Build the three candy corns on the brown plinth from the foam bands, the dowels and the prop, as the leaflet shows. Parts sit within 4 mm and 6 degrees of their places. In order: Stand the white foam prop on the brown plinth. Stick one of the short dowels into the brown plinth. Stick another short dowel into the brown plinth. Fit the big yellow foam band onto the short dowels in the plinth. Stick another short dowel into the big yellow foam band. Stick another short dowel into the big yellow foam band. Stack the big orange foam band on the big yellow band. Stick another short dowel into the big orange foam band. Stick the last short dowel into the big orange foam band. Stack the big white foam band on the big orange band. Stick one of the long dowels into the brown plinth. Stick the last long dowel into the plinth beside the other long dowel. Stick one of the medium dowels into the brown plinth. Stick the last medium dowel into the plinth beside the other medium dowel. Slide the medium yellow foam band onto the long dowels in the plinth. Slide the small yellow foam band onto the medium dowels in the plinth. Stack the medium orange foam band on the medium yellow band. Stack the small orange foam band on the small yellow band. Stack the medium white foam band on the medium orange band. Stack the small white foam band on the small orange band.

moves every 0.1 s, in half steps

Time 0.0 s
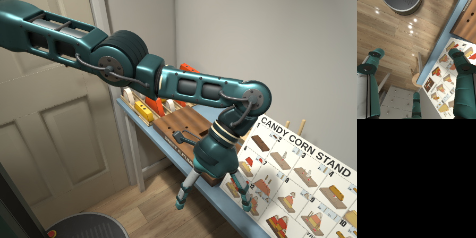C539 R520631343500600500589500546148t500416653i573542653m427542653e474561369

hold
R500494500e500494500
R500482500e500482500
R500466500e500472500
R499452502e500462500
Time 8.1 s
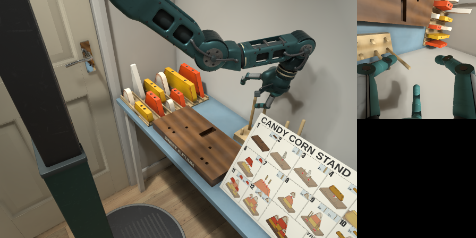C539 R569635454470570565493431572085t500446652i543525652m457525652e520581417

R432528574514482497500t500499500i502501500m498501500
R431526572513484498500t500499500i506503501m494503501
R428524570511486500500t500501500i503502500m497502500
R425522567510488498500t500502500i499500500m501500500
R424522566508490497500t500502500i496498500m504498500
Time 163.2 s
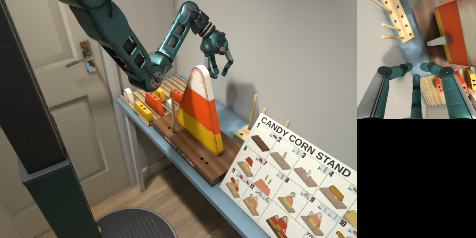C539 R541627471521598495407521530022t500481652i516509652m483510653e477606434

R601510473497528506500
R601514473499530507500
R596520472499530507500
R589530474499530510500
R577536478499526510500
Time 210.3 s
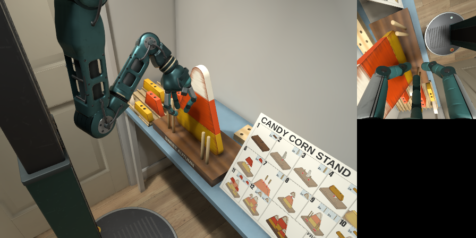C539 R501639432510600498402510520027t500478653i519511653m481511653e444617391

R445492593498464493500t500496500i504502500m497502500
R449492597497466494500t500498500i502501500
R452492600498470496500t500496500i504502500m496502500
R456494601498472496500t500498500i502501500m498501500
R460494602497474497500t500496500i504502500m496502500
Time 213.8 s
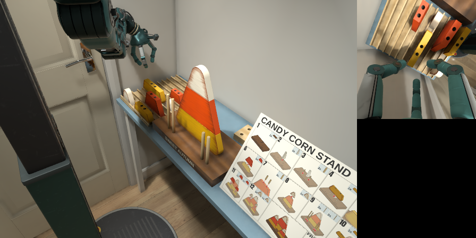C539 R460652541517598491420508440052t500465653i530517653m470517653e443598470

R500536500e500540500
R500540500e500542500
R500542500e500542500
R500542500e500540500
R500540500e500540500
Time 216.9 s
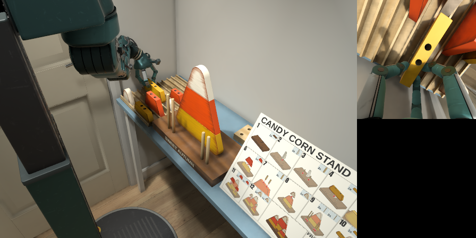C539 R460681542517598491420508440027t500473652i517510650m483510651e443620471

R500476500t500514495m513493494
R501472499i491495495m510494495
R501474499i492495496m509495496
R500484500i491495495m509495495
hold
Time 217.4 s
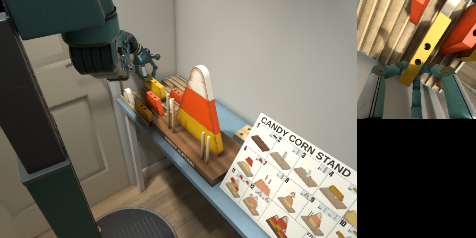C539 R460675542517598491420508440024t500472653i514508649m486508650e443621470

hold
hold
R500496500
R501486499e500488500
R501474499e500474500
R500466500e500462500
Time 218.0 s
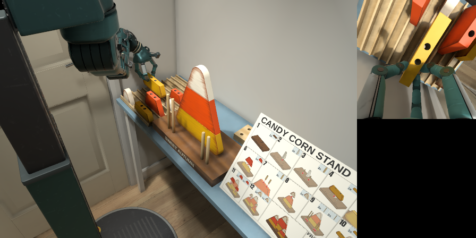C539 R460672542517598491420508440023t500472653i514508649m486508649e443618470

R500458500e500460500
R500448500e500460500
R500452500e500460500
R500460500e500460500
R500462500e500460500
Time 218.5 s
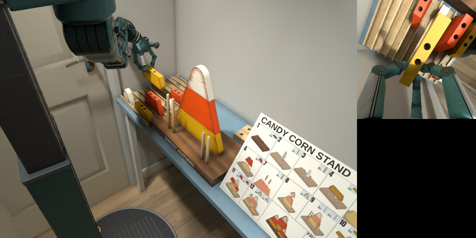C539 R460659542517598491420508440023t500472653i514508649m486508649e443607471

R500460500e500460500
R500458500e500460500
R500460500e500462500
R500462500e500462500
R501464499e500462500
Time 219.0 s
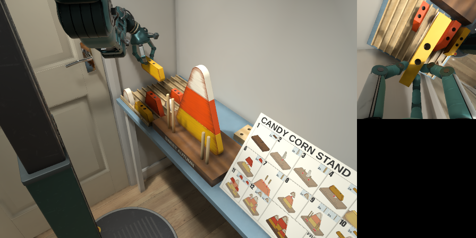C539 R460648542517598491420508440023t500472653i514508649m486508649e443596471

R501462499e500460500
R500460500e500460500
R500462500e500462500
R499464499e500462500
R500460500e500460500
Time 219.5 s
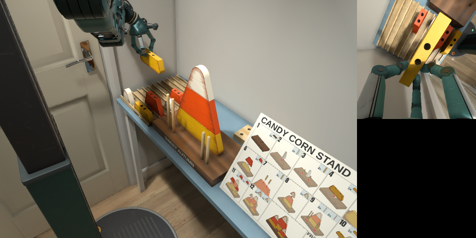C539 R460638542517598491420508440023t500472653i514508649m486508649e443586471

R500460500e500460500
R500460500e500460500
R500462500e500460500
R500464500e500460500
R500470500e500462500
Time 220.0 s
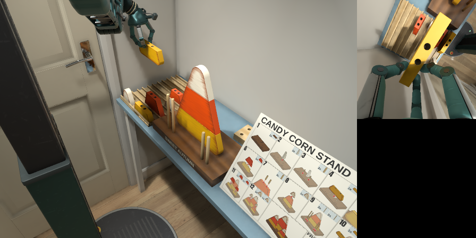C539 R460627542517598491420508440023t500472653i514508649m486508649e443574471

R501480499e501472499
hold
hold
hold
hold
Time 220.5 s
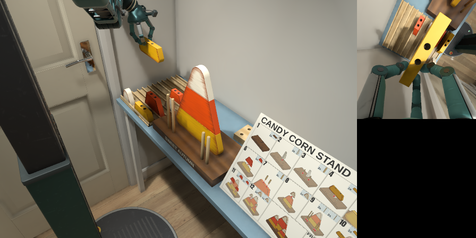C539 R460625541517598491420508440023t500472653i514508649m486508649e443571470

hold
R505494480
R514492458
R523494434499500499500
R526496418
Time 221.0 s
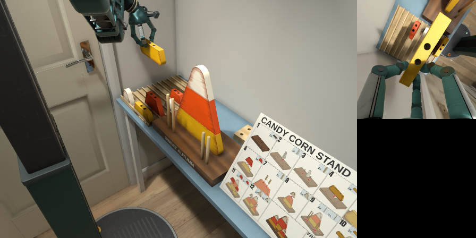C539 R464624531517598491420509440023t500472653i514508649m486508649e445580463

R527500408499502499500
R527500405
R527500405499502499500
R524500406
R519500406500502497500
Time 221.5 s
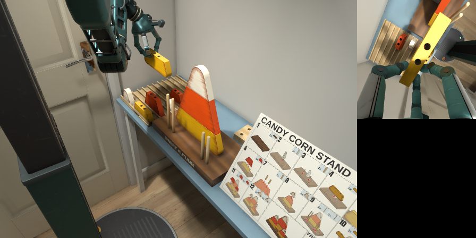C539 R471624505518598491420509441023t500472653i514508649m486508649e449597443

R514502405
R513504403500500500500
R513504403
R517506404
R519508406
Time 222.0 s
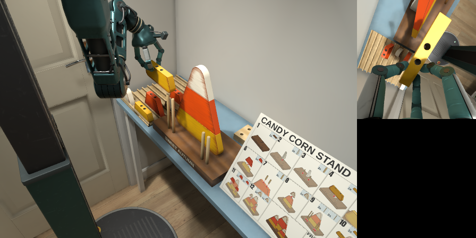C539 R474625481518598492420510442023t500472653i514508649m486508649e450605420

R520510410
R521510418
R517510440
R513508463
R508506483
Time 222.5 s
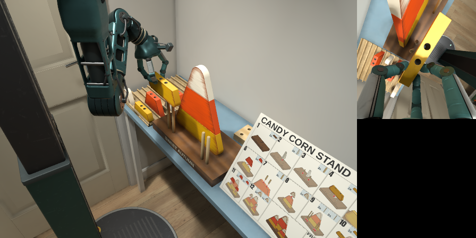C539 R479628461518598491419510442023t500472653i514508649m486508649e451608401

R501502496500502497500
hold
hold
hold
hold
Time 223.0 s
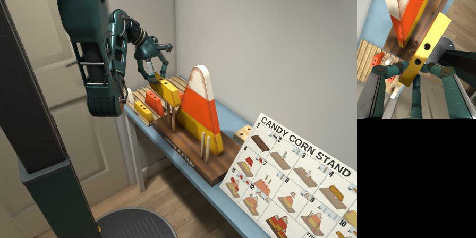C539 R479628461519598491419511442023t500472653i514508649m486508649e451608400

hold
R512502508
R522504515500498500500
R525504517
R520504513
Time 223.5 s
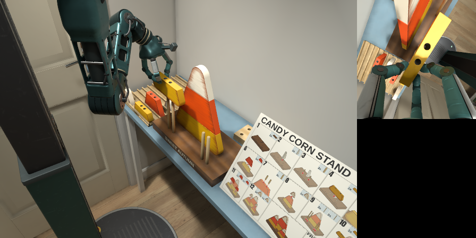C539 R483628464519598491420511442023t500472653i514508649m486508649e451607402

R512502508
hold
hold
hold
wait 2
R501502499
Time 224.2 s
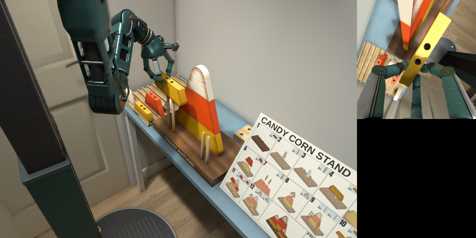C539 R484629465519598492420511442023t500472653i514508649m486508649e451607403

R501504499
R499506499
R499510499
R500512500
R500512500
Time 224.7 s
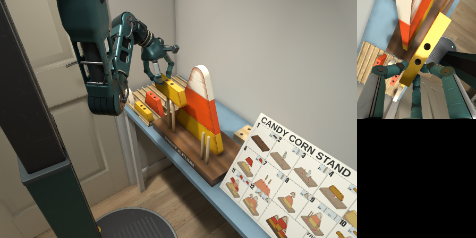C539 R484631465519598492420511442023t500472653i514508649m486508649e451608402

R500508500
hold
hold
hold
R500516500t500513495i494497497m506496497
R500536500t500511496i496498498m504498498
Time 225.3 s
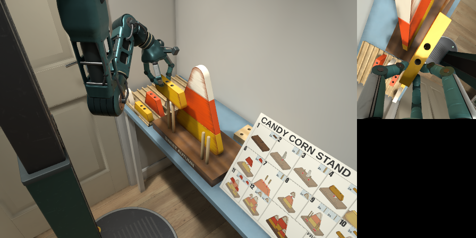C539 R484632465519598492420511442023t500472653i514508649m486508649e451608400

R500552500499498501500t500510497i498499499m502499499
R499560501t500509497i499499500m501499499
R500564500499498499500t500508498i499500500m501500500
R500566500
R497566500496498496500t500507498i499500500m501500500
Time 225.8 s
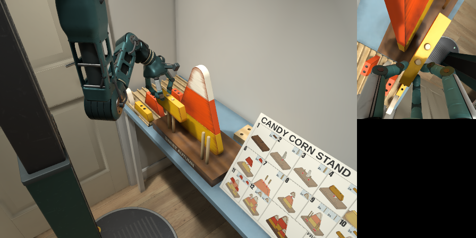C539 R484650465520598490420510440025t500472653i515509650m485509650e450607396

R497566500493498493500i501500500
R499566501491500492500m499500500
R499566501490500493500
R499560501
R500550500499500499500
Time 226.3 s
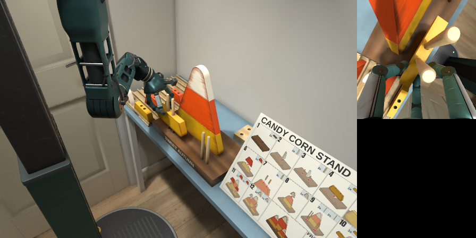C539 R484667465525595483421510439026t500472653i516509650m485509650e451607398

R500538500t500506498
R500524500
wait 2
Rt500505498
Rt500502499
Rt500499500i501500500
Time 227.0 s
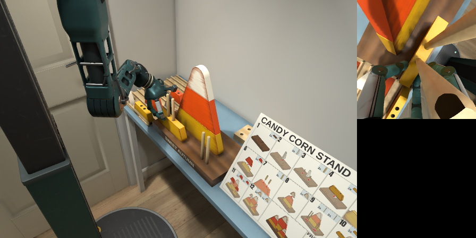C539 R484673465526595483421510439027t500471653i516509650m484509650e451607399

Rt500499500i501501500m499501500
Rt500498500i502501500m498501500
Rt500498500i503502500m497502500
Rt500496500i504502501m495503501
Rt500497500i504502501
Rt500500499i506503501m494504501
Rt500502499i506503501m494503501
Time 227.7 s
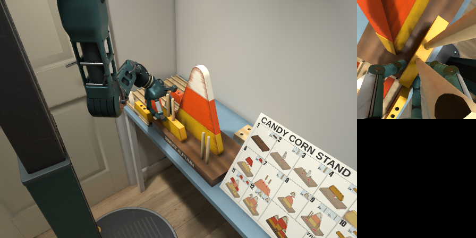C539 R484673465525595483421510439039t500466653i522512651m479512651e451608399

R500496500i505503501m495503501
R501478501m497502501
R503462503t500501500i502501501m498501501
R503458500
R501464499
